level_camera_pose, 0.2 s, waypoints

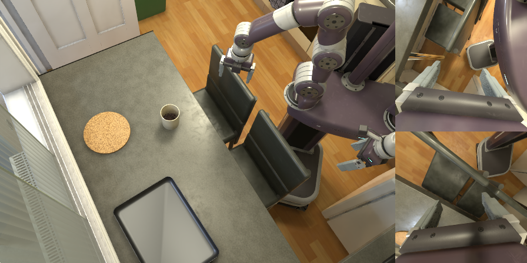R 186 1022 700, 0 100 0, 96 0 -27, 94. L 550 995 369, -31 94 13, 66 12 74, 94. Camera 1174, 4 91 41, 100 -4 0
R546756425500600500596500473094 L637749342469594513566512574094

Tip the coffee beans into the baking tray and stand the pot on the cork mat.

R546758425 L637752342468594513566512574094
